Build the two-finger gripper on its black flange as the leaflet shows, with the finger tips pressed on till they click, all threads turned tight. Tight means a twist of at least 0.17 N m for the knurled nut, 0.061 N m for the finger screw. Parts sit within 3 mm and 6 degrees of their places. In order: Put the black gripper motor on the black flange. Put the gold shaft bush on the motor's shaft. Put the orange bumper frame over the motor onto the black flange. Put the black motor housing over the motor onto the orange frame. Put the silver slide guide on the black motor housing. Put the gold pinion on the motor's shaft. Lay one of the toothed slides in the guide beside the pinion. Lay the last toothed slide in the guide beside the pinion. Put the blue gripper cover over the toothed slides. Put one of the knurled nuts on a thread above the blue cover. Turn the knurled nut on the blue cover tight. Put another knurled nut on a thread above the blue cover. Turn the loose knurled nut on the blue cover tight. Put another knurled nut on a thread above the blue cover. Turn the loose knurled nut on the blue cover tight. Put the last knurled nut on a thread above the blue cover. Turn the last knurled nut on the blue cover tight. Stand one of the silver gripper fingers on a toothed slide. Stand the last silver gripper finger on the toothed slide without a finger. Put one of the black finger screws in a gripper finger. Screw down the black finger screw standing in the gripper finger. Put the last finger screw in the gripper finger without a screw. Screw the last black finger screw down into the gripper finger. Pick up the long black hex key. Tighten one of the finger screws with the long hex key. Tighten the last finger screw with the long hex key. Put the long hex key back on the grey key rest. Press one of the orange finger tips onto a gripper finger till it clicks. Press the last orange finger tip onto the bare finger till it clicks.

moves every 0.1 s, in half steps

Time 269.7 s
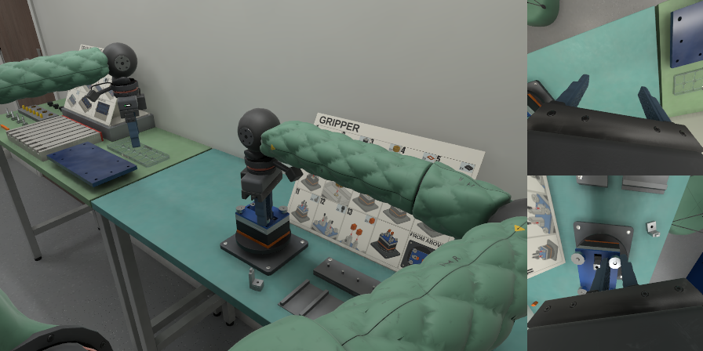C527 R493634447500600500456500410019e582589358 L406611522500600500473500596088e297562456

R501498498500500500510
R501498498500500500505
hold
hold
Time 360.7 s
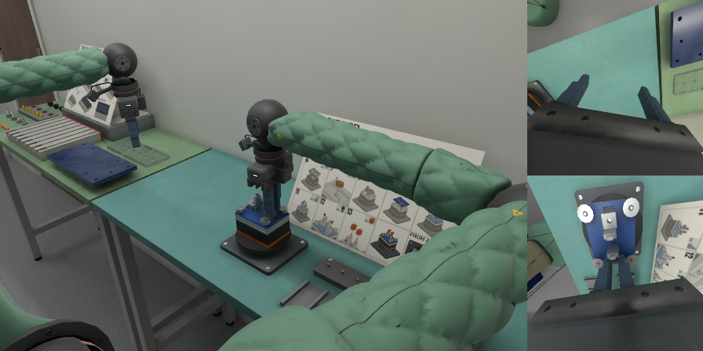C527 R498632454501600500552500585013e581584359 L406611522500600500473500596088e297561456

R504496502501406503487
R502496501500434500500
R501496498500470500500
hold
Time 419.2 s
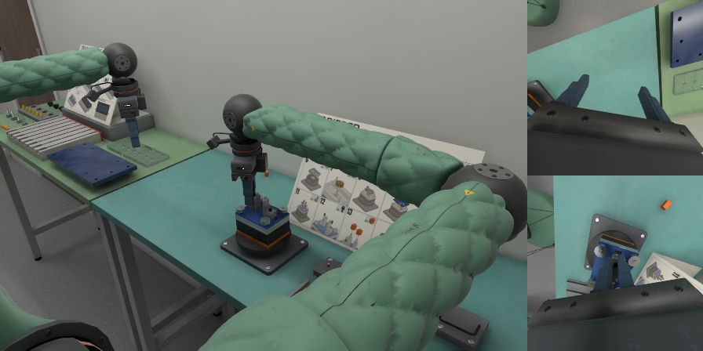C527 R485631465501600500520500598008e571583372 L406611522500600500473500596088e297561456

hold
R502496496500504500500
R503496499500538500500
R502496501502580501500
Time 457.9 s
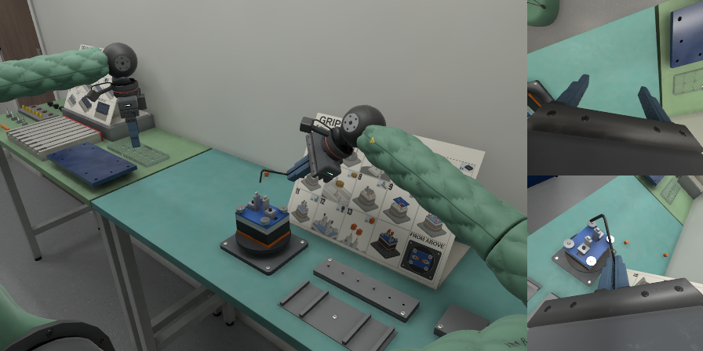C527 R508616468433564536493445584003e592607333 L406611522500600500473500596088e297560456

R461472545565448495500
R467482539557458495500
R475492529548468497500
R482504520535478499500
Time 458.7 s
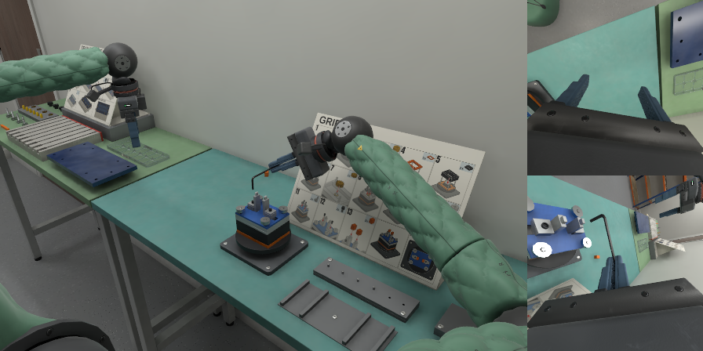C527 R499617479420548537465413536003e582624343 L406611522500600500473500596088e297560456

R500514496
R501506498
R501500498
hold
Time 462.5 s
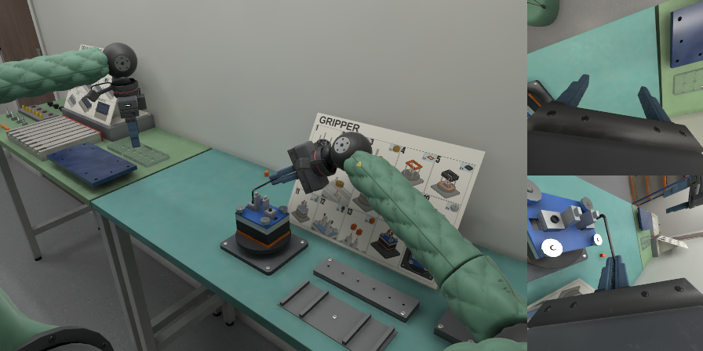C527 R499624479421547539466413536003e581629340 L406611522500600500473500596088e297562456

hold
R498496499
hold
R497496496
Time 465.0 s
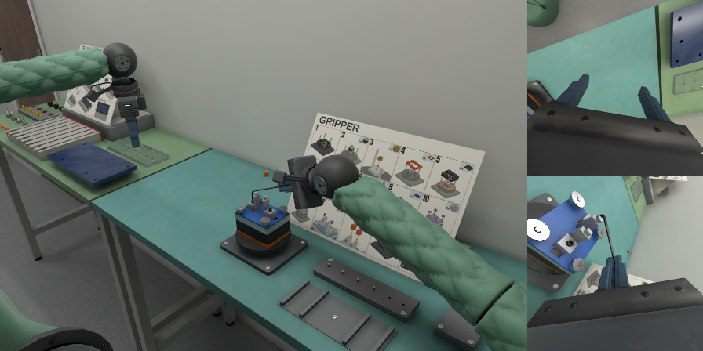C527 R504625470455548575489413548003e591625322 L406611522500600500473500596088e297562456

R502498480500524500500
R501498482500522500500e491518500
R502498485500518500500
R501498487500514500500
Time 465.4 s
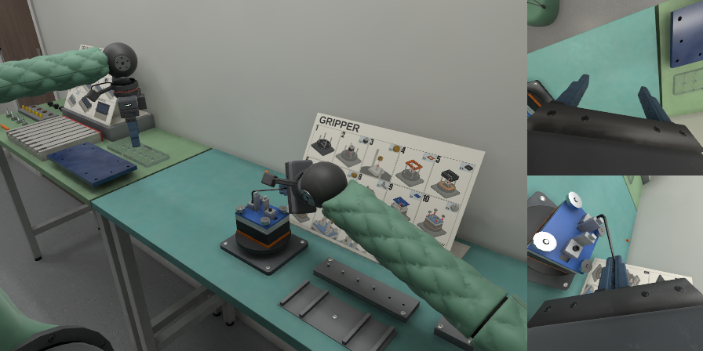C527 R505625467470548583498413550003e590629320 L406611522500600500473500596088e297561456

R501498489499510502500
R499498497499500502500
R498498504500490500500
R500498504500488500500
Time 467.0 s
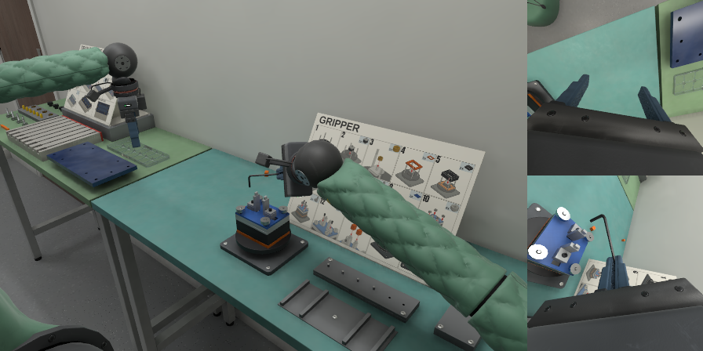C527 R503614466475550583501415552003e590624325 L406611522500600500473500596088e297561456

R484494471500554500500
R487494474504546500500
R489494478507538499500
R496496486504522500500
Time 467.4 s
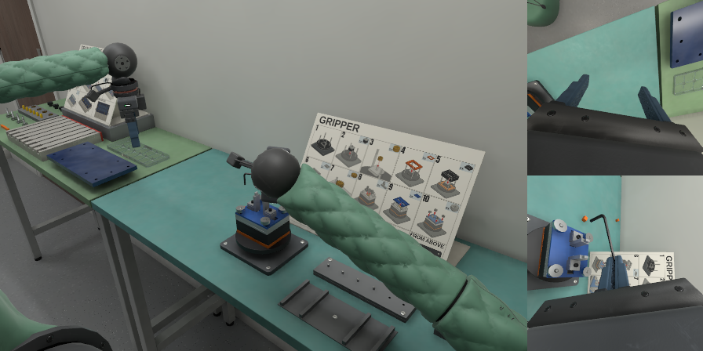C527 R500614461504548587518414547003e584631333 L406611522500600500473500596088e297561456

R499496493
R502496496500502500500
R500498496
hold
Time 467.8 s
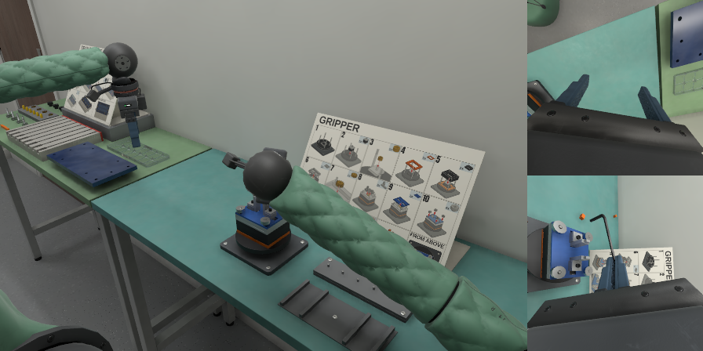C527 R500613461507548587520413546003e583632334 L406611522500600500473500596088e297561456

hold
hold
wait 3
R502490496
R505484496500498500500
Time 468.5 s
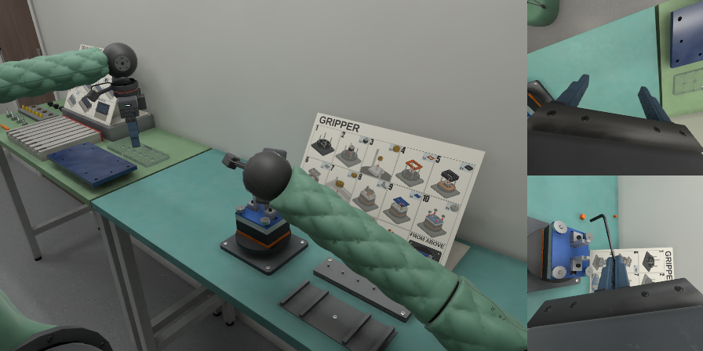C527 R500613461507548587520413546003e583632334 L406611522500600500473500596088e297561456

R515482490500494500500
R525484484500490500500
R536486476500486500500
R544490474500482500500
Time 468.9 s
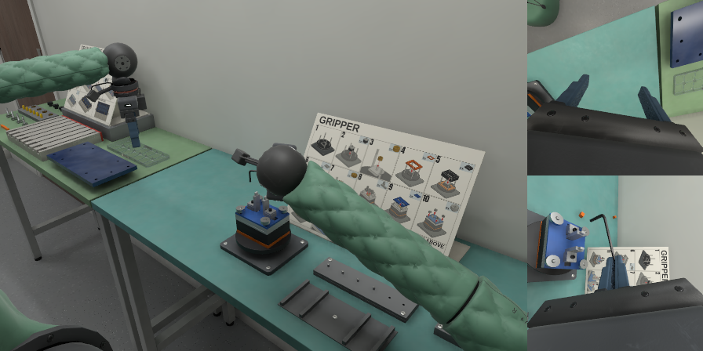C527 R505610458502548588517414547003e588628327 L406611522500600500473500596088e297561456

R548500471500480500500
R544514474501482503500
R534522480502488501500
R520526488500492500500
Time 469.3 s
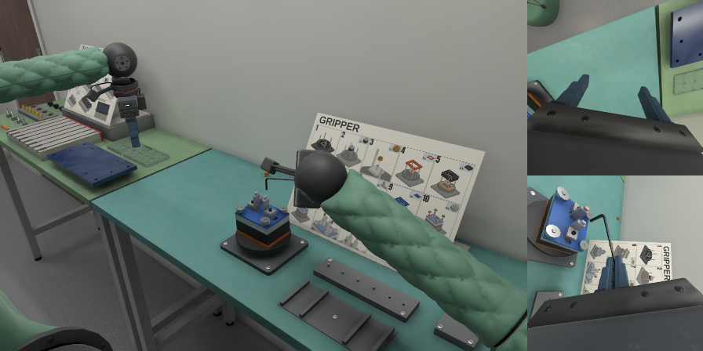C527 R514613453490548587511413549003e594625312 L406611522500600500473500596088e297561456

R508526493500496500500
R502524496
R499518497
R502512496
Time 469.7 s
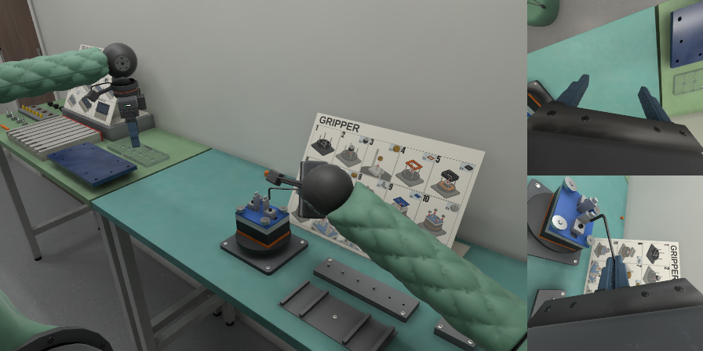C527 R515618453489548587510413549003e594627308 L406611522500600500473500596088e297561456

hold
hold
hold
hold
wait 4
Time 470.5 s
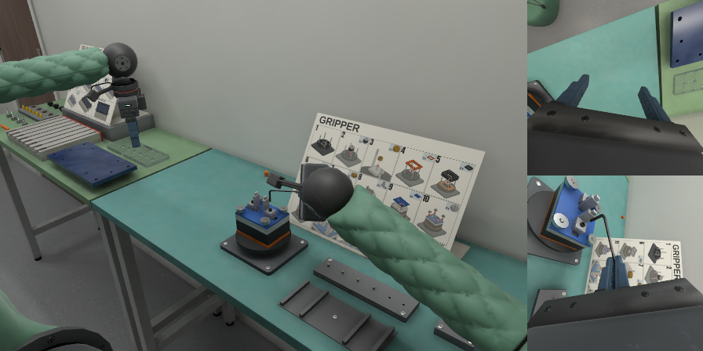C527 R515619453489548587510413549003e594627308 L406611522500600500473500596088e297561456

R499506497
R499514497
R499518497
R500514496
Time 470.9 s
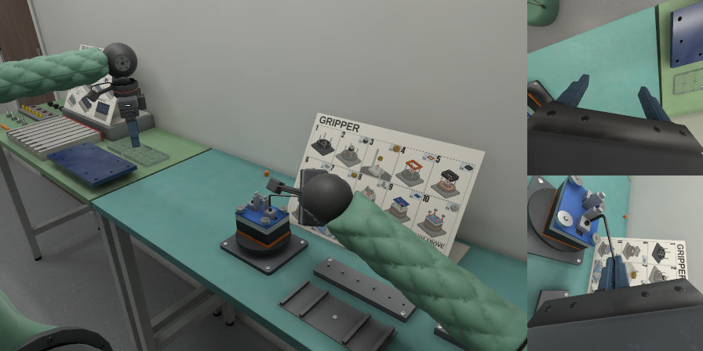C527 R515623453489548587510413549003e593629307 L406611522500600500473500596088e297561456

R500510496
R499506497
R501504498
R501504498
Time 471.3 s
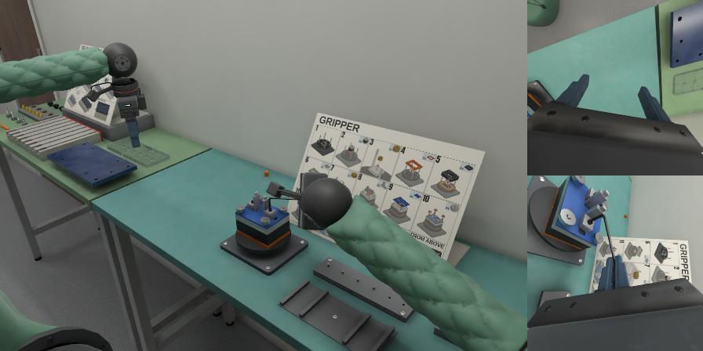C527 R515624453489548587510413549003e593630307 L406611522500600500473500596088e297561456

hold
hold
hold
R499500497
R499498497
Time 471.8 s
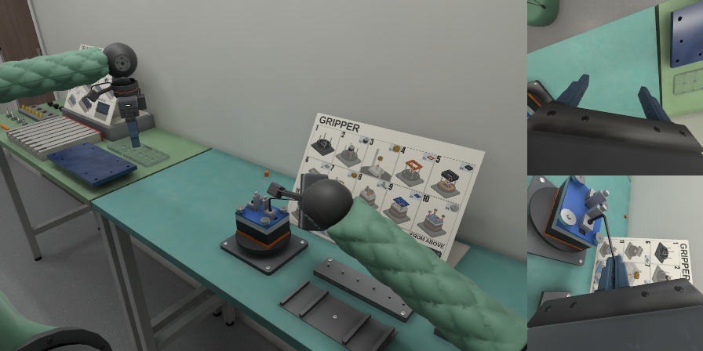C527 R515624453488547587511413549003e593631306 L406611522500600500473500596088e297561456

hold
R500498496
hold
R502498496
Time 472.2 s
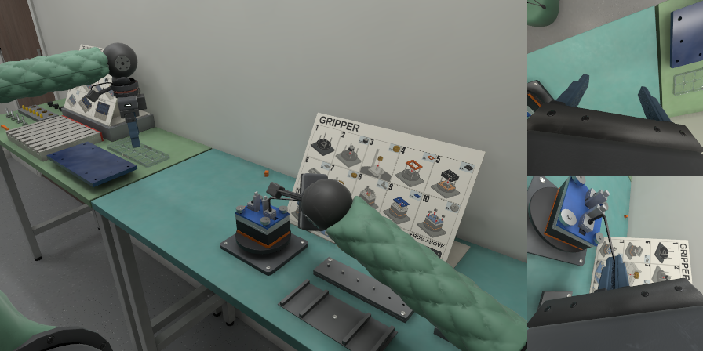C527 R515624452489547587511413549003e593631306 L406611522500600500473500596088e297561456

hold
R504498497
R503498499
hold
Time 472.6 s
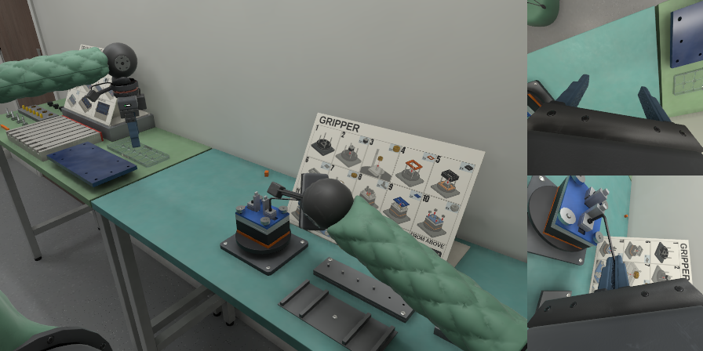C527 R515624453489548587510413549003e593630306 L406611522500600500473500596088e297561456

R498498499
Re500496509
R497496496
R498496495
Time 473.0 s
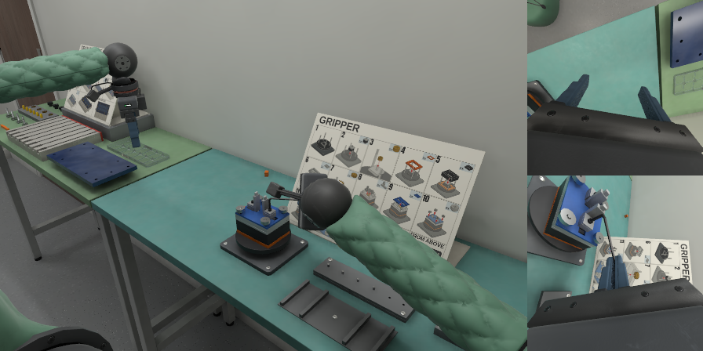C527 R515624453489548587510413549003e593629307 L406611522500600500473500596088e297561456

R500498496
R502500496
hold
hold
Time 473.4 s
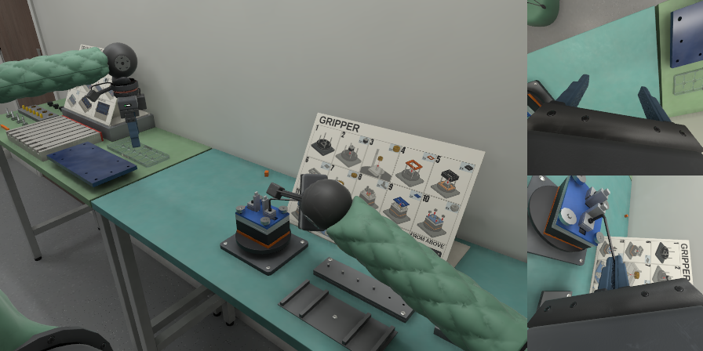C527 R515625453489548587510413549003e593630306 L406611522500600500473500596088e297561456

hold
R501498494500504500500
R500498491500508500500
R499498490498512499500
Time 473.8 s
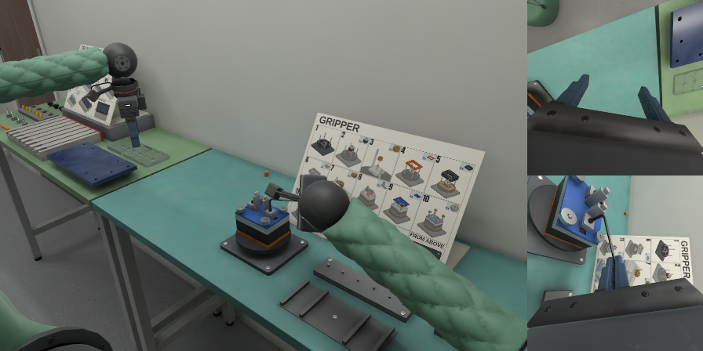C527 R515625452492548587513413549003e593631307 L406611522500600500473500596088e297561456

R495498488498516499500
R494498485500520500500
R496498482500526500500
R495496481500526500500
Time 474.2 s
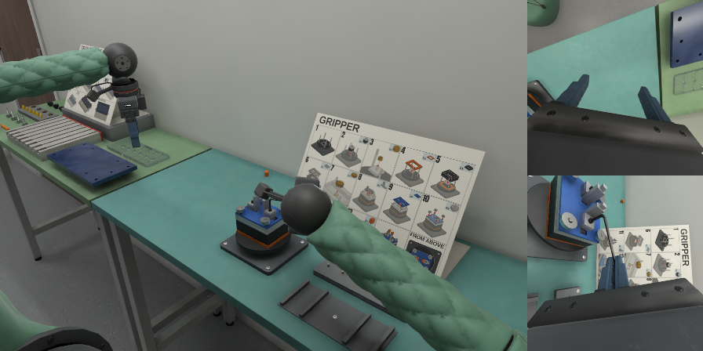C527 R514625450505548587519414547003e590635310 L406611522500600500473500596088e297561456

R494498483500526500500
R492498482500526500500e479518539
R491498484500526500500e496482544
R489498487500522500500e522426547
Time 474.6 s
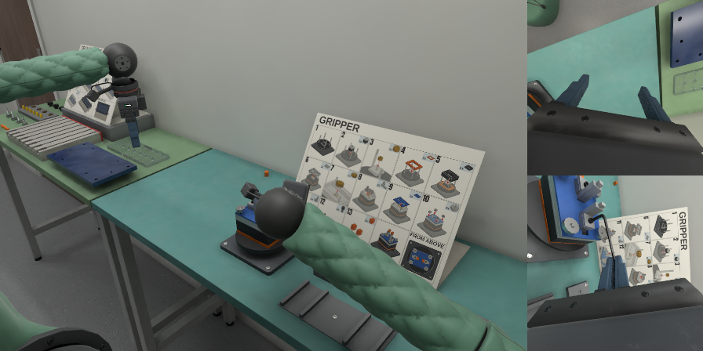C527 R512625446524548585528413541003e587637317 L406611522500600500473500596088e297562456

R492498489499516502500e535390540
R496498491499512502500e532392534
R497498489499512502500e519418531
R495498488499518502500e508428543
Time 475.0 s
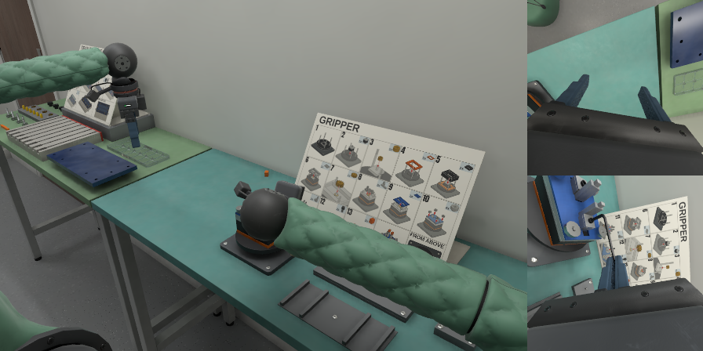C527 R511625444533548582533413538003e594616324 L406611522500600500473500596088e297562456

R493496484500524500500e497436555
R491496484500526500500e489456558
R488498484499526502500e481470560
R489498487499524502500e481476556
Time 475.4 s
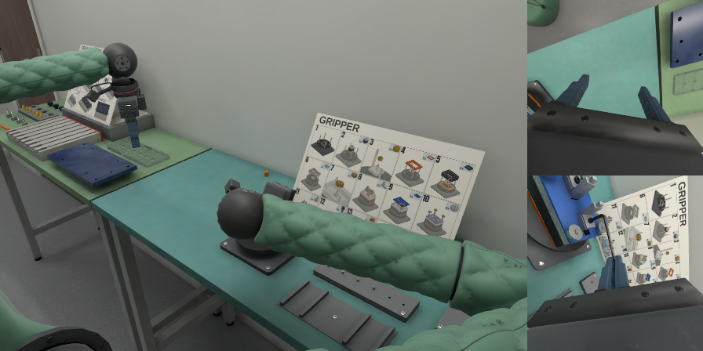C527 R509625442546548575538413532003e592605336 L406611522500600500473500596088e297562456

R490498490500520500500e479482550
R491498491500516500500e486486538
R495496493500512500500e488484530
R499496497500502500500e502478508
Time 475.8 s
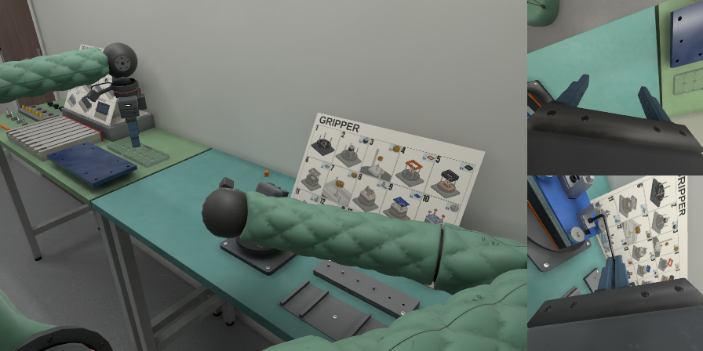C527 R508625441555548569542413527003e589600344 L406611522500600500473500596088e298561456

R504496500500492500500e509474491
R506498501499488502500e514470483
R508498502501488503500e512470482
R507496504500488500500e512478482
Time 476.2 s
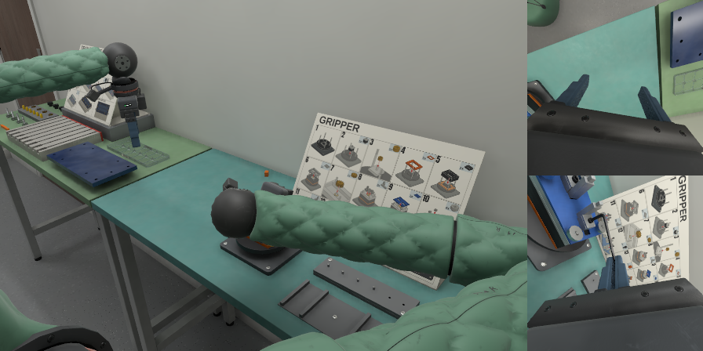C527 R509625442549548573540413530003e592593341 L406611522500600500473500596088e297561456

R505496503500488500500e511492481
R504494500500492500500
R503490499
R501482498
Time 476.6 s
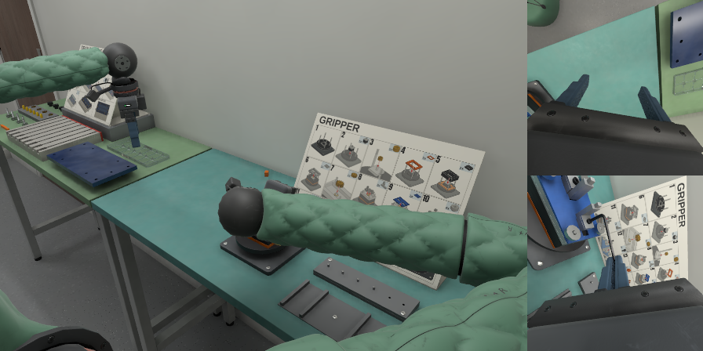C527 R510624442545548575538413533003e593591338 L406611522500600500473500596088e297561456

R499476497
R500470496
R500464496
R497462501
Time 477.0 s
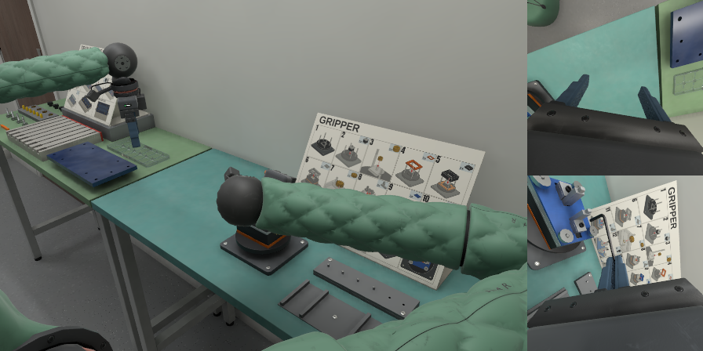C527 R510617442545548575538413532003e594588338 L406611522500600500473500596088e297561456

R493466505
R490476510
R485486515
R487494511
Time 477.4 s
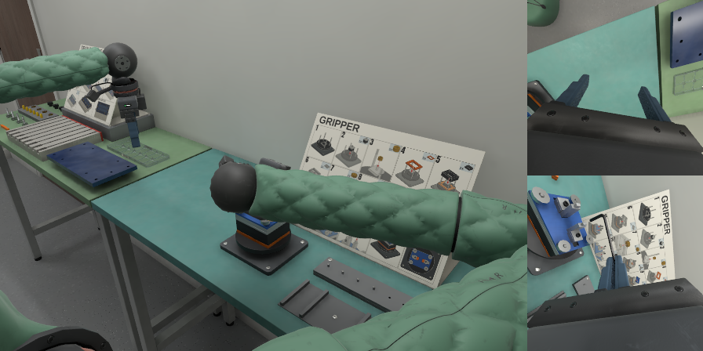C527 R507614445545548575538414533003e592586342 L406611522500600500473500596088e297561456

hold
hold
hold
hold
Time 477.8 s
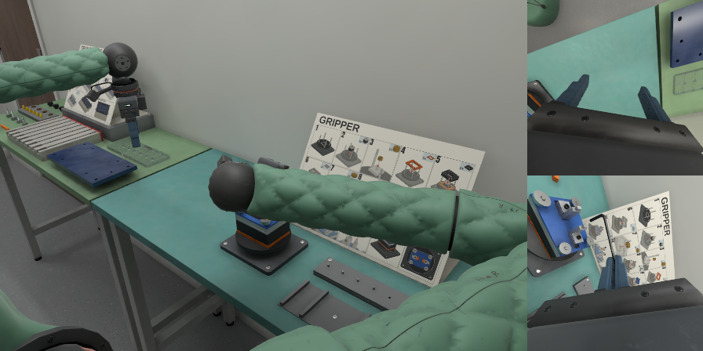C527 R507613445545548575538413532003e591586343 L406611522500600500473500596088e297561456

hold
hold
hold
R502490496
R503484495501500503500
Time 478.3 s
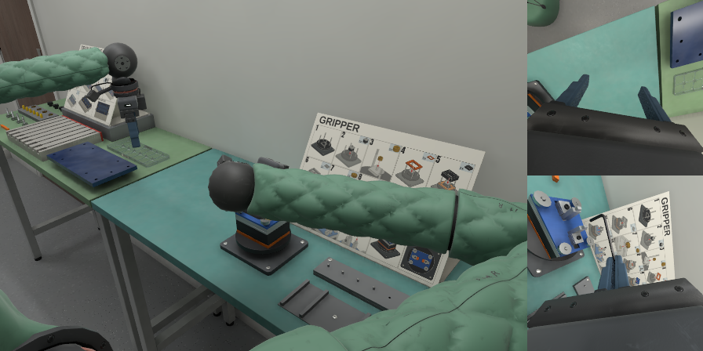C527 R507613446545548575538413533003e591586343 L406611522500600500473500596088e297561456

R510486490503506511500e506502489
R520492481507514520500e509516480
R531500473512524532500e509536471
R540508465515534543500e513552459
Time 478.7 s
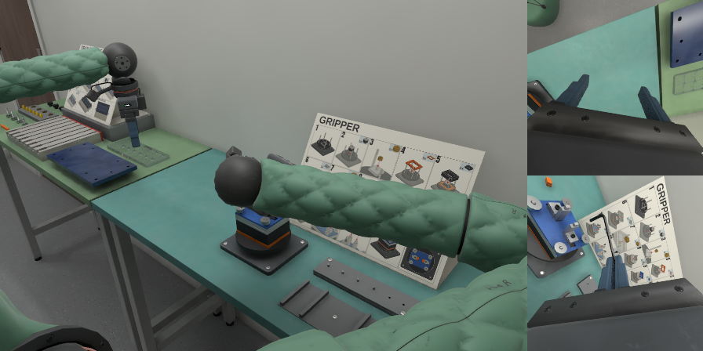C527 R509611443545551574549417527003e594588338 L406611522500600500473500596088e297561456

R552522456519546552500e515564449
R559534450523554558500e513574439
R564542446526560560500e510580432
R565542444526564560500e509574430
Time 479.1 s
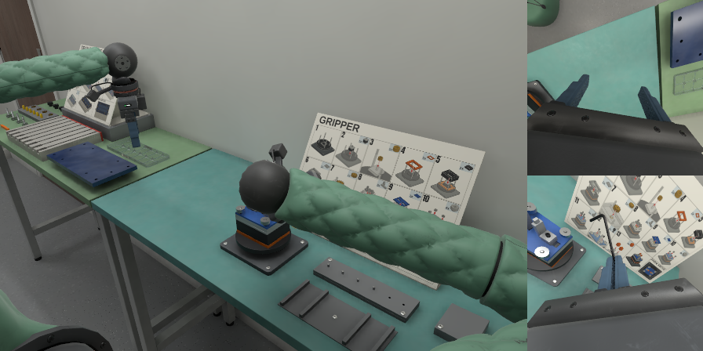C527 R521617434547559565582443492003e597603324 L406611522500600500473500596088e297561456

R564542446526566556500
R564540446526566553500
R562542445527568551500
R565542444527572547500e504530434
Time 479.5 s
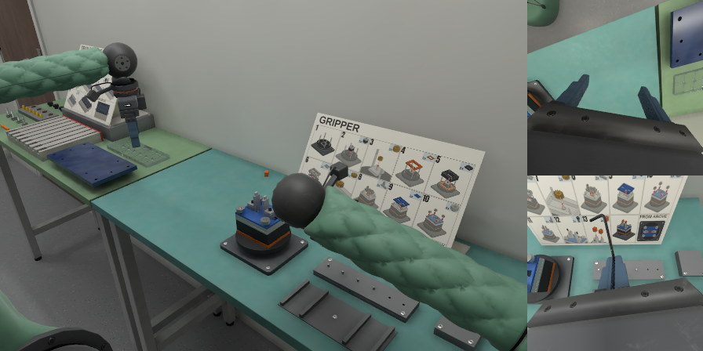C527 R535627423549569553581486443003e598616308 L406611522500600500473500596088e297562456

R564540446527574542500e508508440
R564540446527576542500e502520439
R563542443529578539500e496534436
R563540443529578534500e497526439
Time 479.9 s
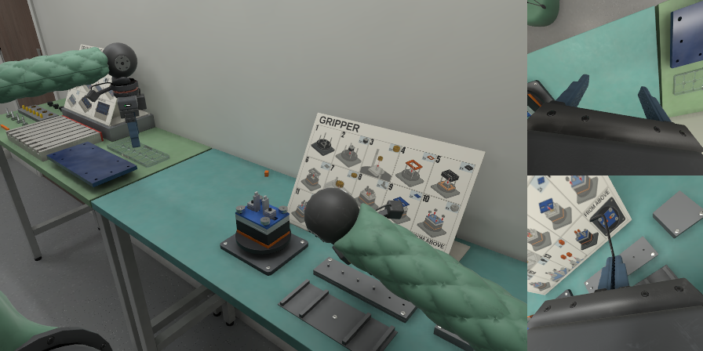C527 R550638410552577538529526408003e599620293 L406611522500600500473500596088e297561456

R565540444529578530500e502504442
R564540446528578527500e502500446
R558538450526574523500e497512452
R549538456523566520500e492522461
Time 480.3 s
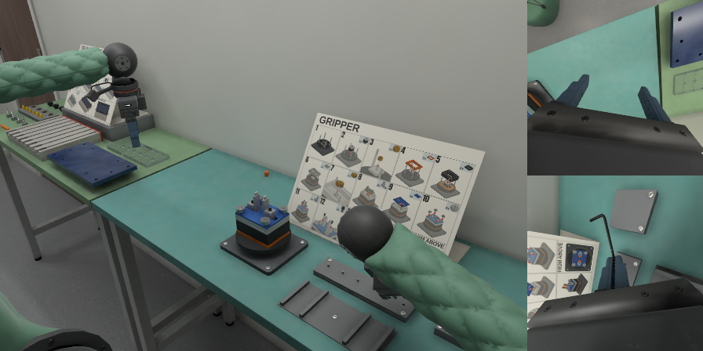C527 R564647399553581524469545416003e599621279 L406611522500600500473500596088e297562456

R537532466518552512500e492518473
R529526473514538508500
R519518483509524505500
R509512489504512502500
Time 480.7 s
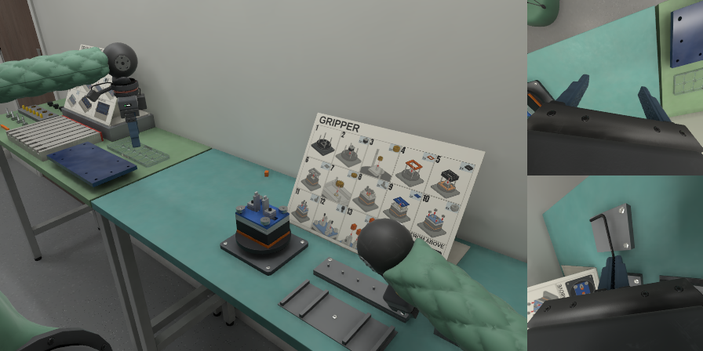C527 R571653394553583517443550435003e598623273 L406611522500600500473500596088e297561456

R502504496
R499500497500502500500
hold
hold
